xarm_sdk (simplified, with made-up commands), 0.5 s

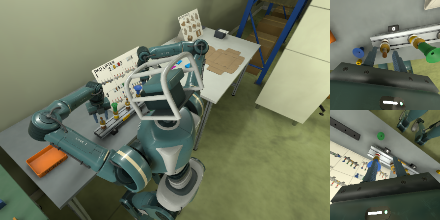R 356 -246 1039, 0 0 -100, -69 72 0, 44. L 416 40 954, 0 1 -100, -39 -92 0, 44. Base. Camera -217 431 1734, 37 -60 -71, -81 -58 7
right.set_servo_cartesian([356.0, -246.3, 1038.9, -179.8, 0.0, -136.0])
right.set_gripper_position(340)
left.set_servo_cartesian([416.3, 40.5, 954.4, -179.8, 0.4, -22.9])
left.set_gripper_position(337)
base.move(0.0, 0.0, 0.0)

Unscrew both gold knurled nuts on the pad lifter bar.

right.set_servo_cartesian([394.5, -190.8, 1035.1, -179.9, 0.0, -196.1])
left.set_servo_cartesian([416.3, 40.7, 931.9, -179.9, 0.1, -22.9])
left.set_gripper_position(1)
base.move(-0.1, 0.0, 0.0)
